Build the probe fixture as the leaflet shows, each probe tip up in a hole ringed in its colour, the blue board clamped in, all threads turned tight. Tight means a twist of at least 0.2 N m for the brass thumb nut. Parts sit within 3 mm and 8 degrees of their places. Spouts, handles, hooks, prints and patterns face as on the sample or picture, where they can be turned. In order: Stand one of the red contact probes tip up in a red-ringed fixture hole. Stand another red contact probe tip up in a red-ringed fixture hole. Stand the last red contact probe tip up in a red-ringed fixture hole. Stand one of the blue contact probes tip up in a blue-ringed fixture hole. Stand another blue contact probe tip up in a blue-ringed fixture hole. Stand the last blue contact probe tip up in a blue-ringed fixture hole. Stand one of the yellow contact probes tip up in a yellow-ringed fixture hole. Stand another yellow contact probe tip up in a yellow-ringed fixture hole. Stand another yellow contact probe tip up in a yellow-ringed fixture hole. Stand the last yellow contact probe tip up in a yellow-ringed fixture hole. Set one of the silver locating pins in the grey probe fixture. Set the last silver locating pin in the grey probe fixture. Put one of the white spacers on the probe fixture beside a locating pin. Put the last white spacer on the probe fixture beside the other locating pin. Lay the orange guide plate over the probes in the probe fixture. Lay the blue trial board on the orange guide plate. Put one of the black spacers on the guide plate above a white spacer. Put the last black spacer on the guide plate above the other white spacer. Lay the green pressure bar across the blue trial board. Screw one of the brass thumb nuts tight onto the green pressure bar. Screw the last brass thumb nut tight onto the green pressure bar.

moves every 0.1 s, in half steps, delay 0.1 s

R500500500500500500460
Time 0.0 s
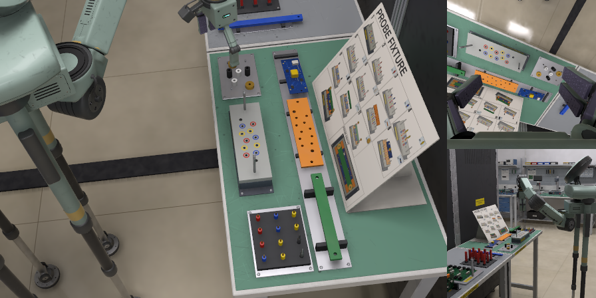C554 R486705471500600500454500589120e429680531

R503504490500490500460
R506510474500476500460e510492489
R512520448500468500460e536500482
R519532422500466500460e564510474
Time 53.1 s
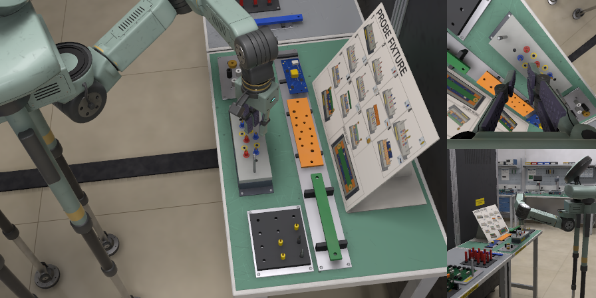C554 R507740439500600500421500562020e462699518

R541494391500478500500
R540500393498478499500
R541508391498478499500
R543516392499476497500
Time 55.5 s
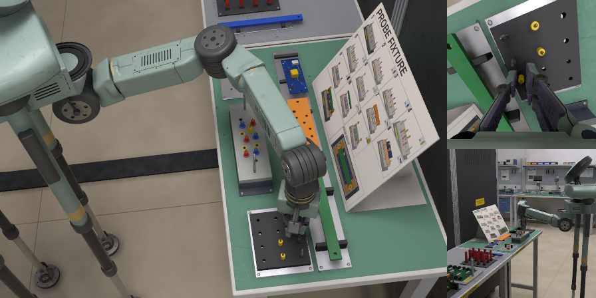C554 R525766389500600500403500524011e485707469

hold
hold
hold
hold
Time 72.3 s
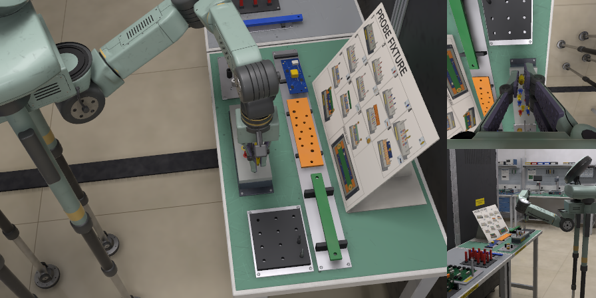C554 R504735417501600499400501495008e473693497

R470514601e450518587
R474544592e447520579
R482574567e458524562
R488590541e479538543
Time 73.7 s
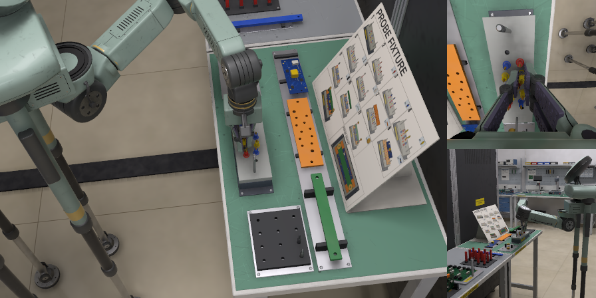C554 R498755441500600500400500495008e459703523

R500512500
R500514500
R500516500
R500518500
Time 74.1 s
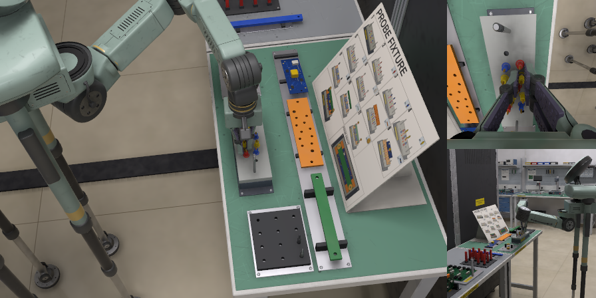C554 R498757441500600500400500495008e459704523

R500518500
hold
hold
R500506500
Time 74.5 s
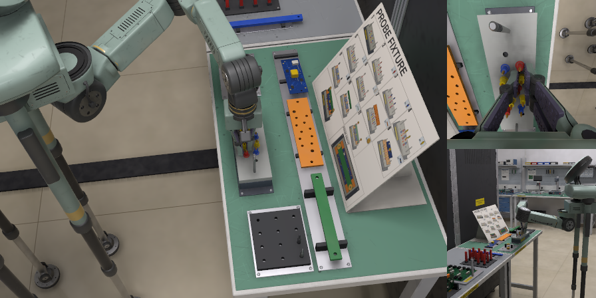C554 R498759441500600500400500495008e459704523

R500502500500500500510
R500502500500500500504
hold
R500498500
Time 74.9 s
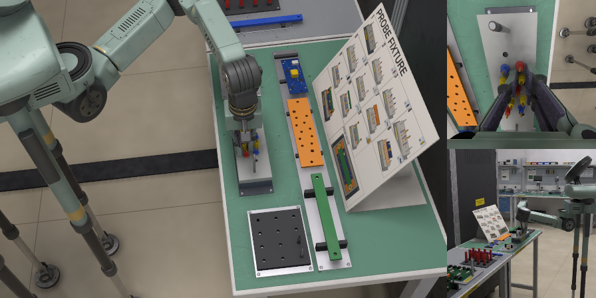C554 R498759441500600500400500495013e459704523

R500494500
R500482500
R500466500
R503438495
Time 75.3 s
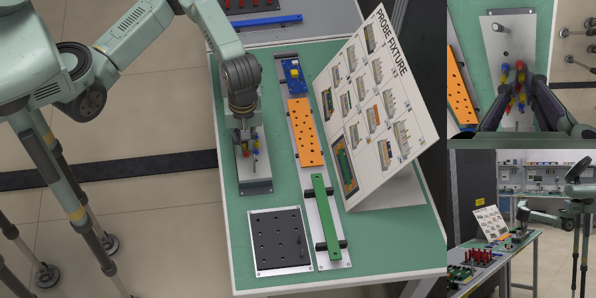C554 R498756441500600500400500495013e459704523

R507416486500500500503
R519416462
R530436439500498500500
R541462418
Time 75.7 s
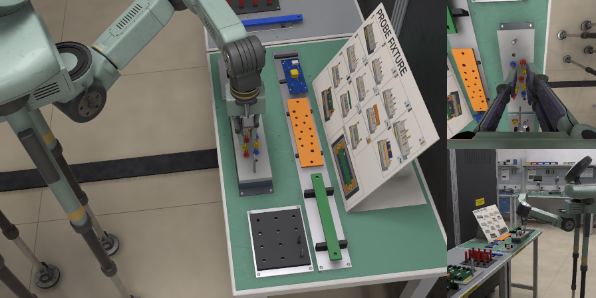C554 R500740436500600500400500494016e461696518

R545490409500498500500
R546510407
R548524408501498498500
R547532410
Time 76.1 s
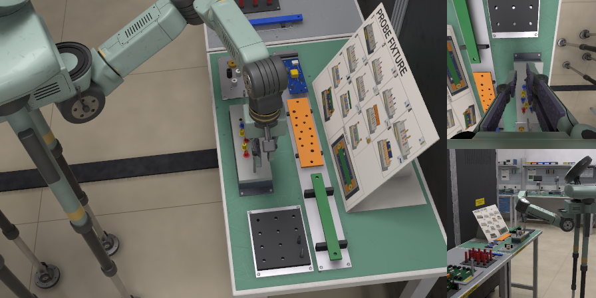C554 R510738416499600500400499493016e472692500

R544536410498498499500
R545540409498498499500
R545542413
R544546417499498497500
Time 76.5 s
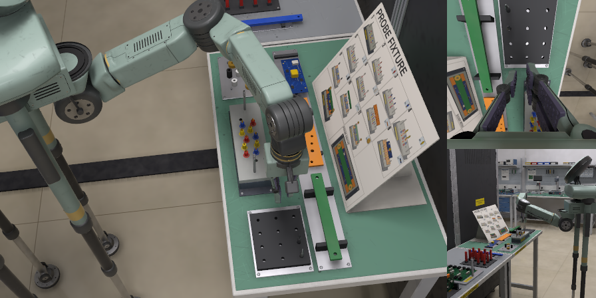C554 R519746397499600500400499492016e480696480

R539550426
R525544450
R513536473
R507520490
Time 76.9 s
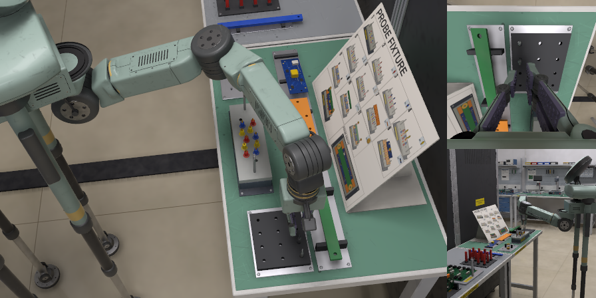C554 R526755384499600500400500491016e484702464

hold
hold
hold
R500510500
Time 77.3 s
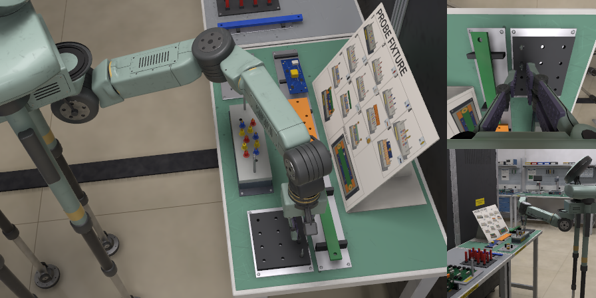C554 R527757383500600500400500491016e485703463

R500520500
R500526500
R500524500
R500516500
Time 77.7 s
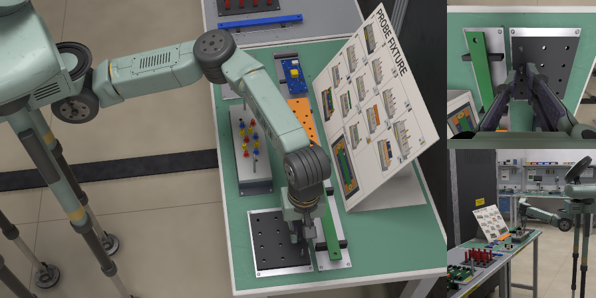C554 R527761383500600500400500491016e485705463

R500510500500500500484
hold
R500502500
R500502500
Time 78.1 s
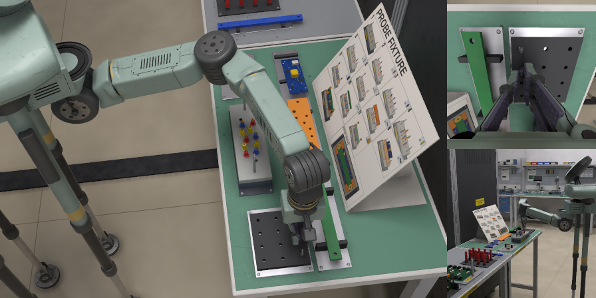C554 R527763383500600500400500491005e485706463

hold
hold
R500490500
R499478502
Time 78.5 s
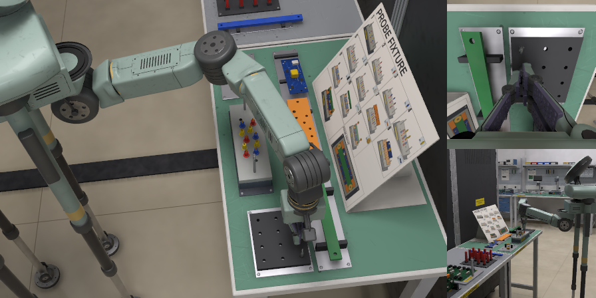C554 R526763383500600500400500491003e485706463

R496462512
R490452529
R480446555
R470452579
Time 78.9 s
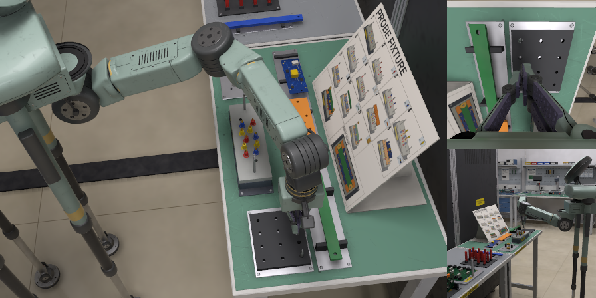C554 R525754387501600500400501491002e484702466

R465456592
R463462598
R464468596
R464470600
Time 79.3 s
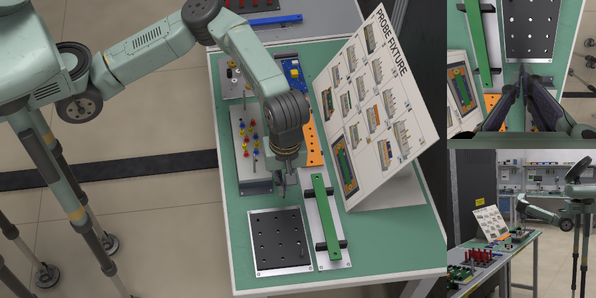C554 R518745407501600500400501491002e479696485

R463472602
R462476599
R461478601
R463482602
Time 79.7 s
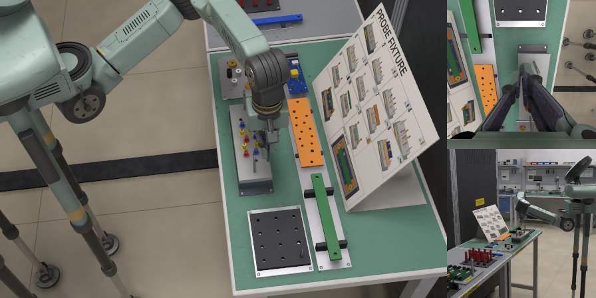C554 R510739428501600500400501491002e469693505

R462486604
R460492603
R463504602e432524574
R465520597e435534568
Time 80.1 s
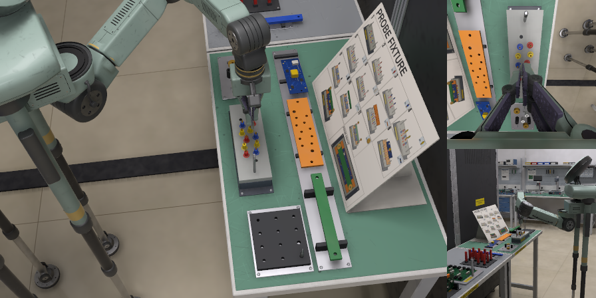C554 R502737450501600500400501491002e455694523

R469544585
R476560566
R486558538
R496542513
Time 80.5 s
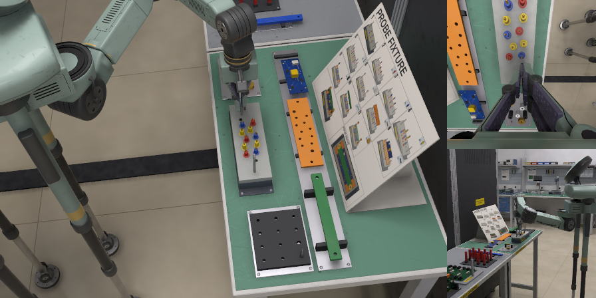C554 R496747467500600500400500491002e442702536

R498522504
hold
R500500500
hold
hold
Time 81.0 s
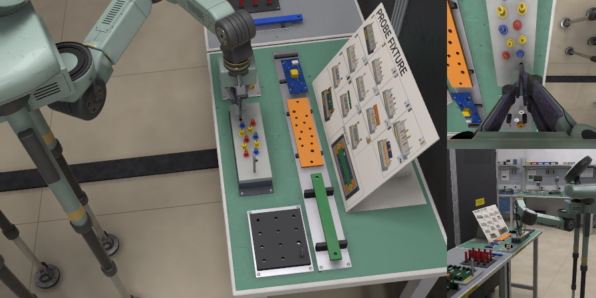C554 R495751468500600500400500491002e440705538

R500506500
R500512500
R500516500
R500516500
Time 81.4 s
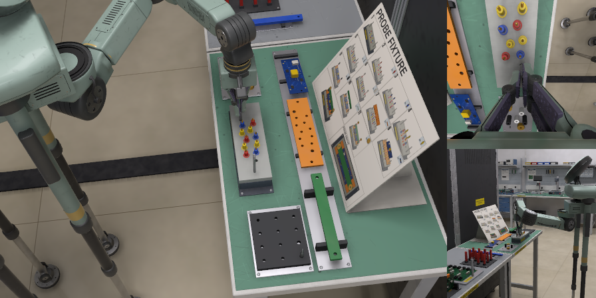C554 R495753468500600500400500491002e440706538

R500518500
R500520500
R500522500
R500522500
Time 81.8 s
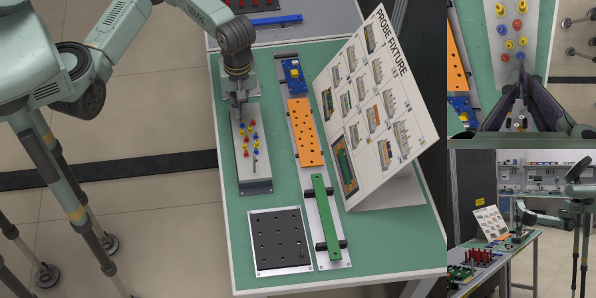C554 R495755468500600500400500491002e440707538

hold
hold
R499510502
R499504502502500501510
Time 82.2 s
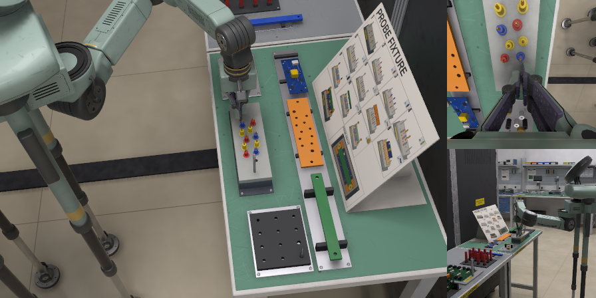C554 R495755468501600500400501491002e440708538

R499502502502500501503
R500498500
R500484500
R502464496
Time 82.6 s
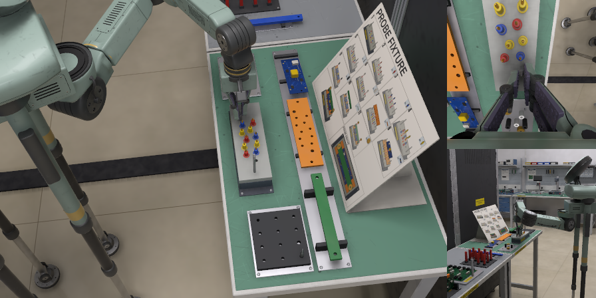C554 R495755468500600500400500491008e441707538

R506442479
R516432454500500500508
R525442427
R532462409
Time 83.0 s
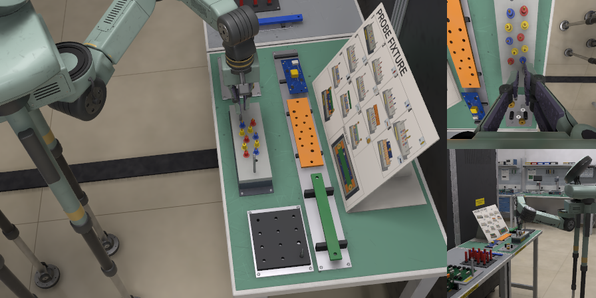C554 R498742461500600500400500491012e444701534

R535480397
R536490395
R536496395
R539500394
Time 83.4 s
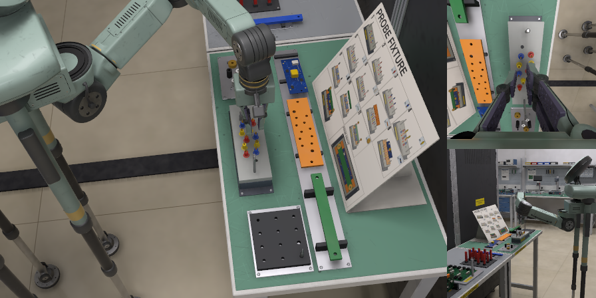C554 R505738439500600501400500491016e459694518

R539504394
R537506393
R536510395
R536512395
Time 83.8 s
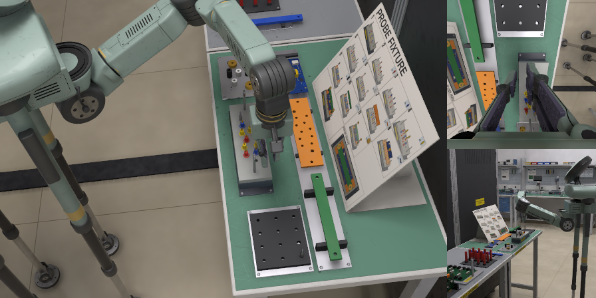C554 R513739416499600501400499491016e472692498

R538516396
R537520398
R536526400
R535534402
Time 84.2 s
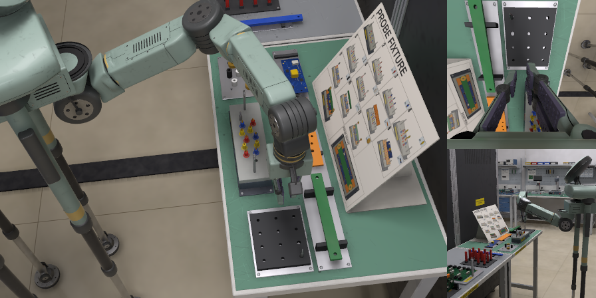C554 R521742394499600501400500491016e480694476

R533548411
R529560423
R519556453
R510544480
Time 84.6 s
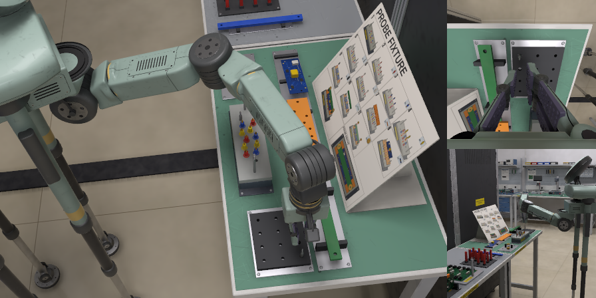C554 R527752376499600501400500491016e484701456

R504524497
hold
hold
hold
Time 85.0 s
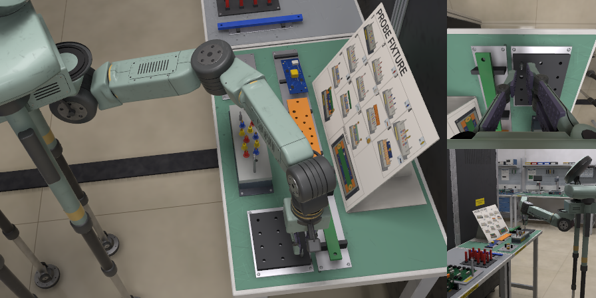C554 R527757375500600500400500491016e484703454

R500510500
R501520498
R502526501
R500524500
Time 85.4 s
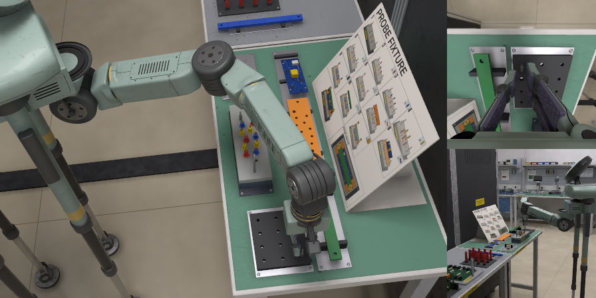C554 R527759374500600500400500491016e485704454

R500516500
R500510500500500500484
hold
R500504500
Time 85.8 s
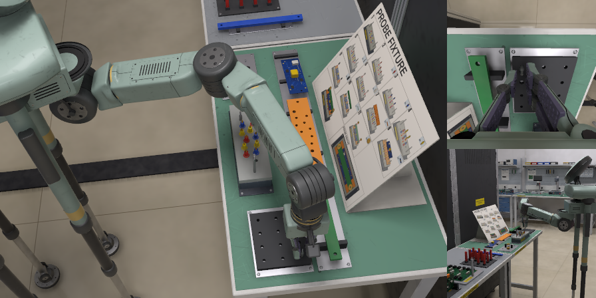C554 R527763375500600500400500491013e485706454

hold
hold
hold
R500490500
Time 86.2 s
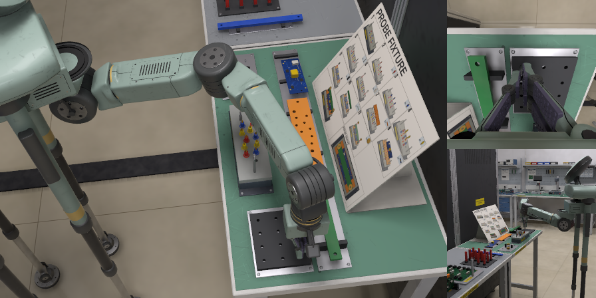C554 R527763375500600500400500491003e485706454

R499476502
R496458512
R490446529
R480436553
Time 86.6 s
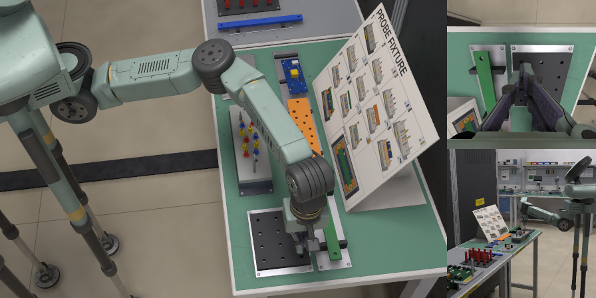C554 R527756376500600500400500491002e485704455

R472432569
R468430582
R466432586
R466438586
